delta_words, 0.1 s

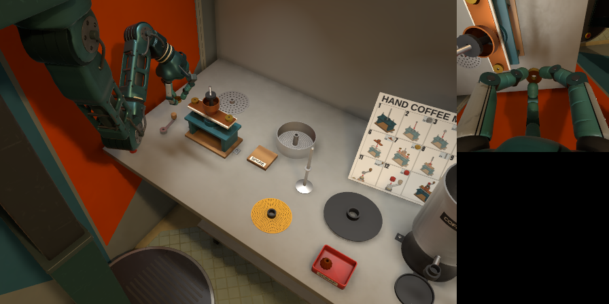R -177 779 918, 1 100 1, -96 1 -28, 20, tips 0 -17 152, 17 10 152, -15 9 152. Base. Camera 1774, -2 75 66, 100 2 0

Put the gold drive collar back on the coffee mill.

R right 39 up 26 away 17 cw 2 close 15t500509496i488493494m511493494 B500500500
